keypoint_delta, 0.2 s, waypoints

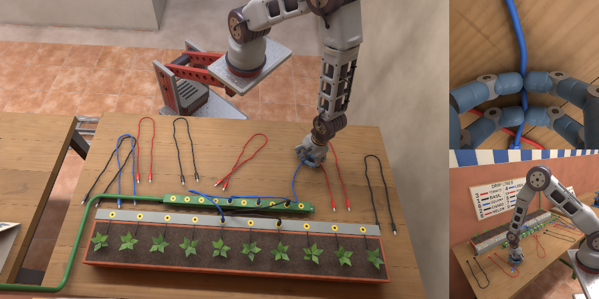R 340 936 486, 0 100 0, -66 0 75, 0, tips 18 -8 131, 18 7 131, -18 7 130, -18 -8 130. Base. Camera 939, 1 87 49, 100 -1 0

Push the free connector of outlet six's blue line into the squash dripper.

R499498500503500497497500504t500520484i500470475m500472476r500529476
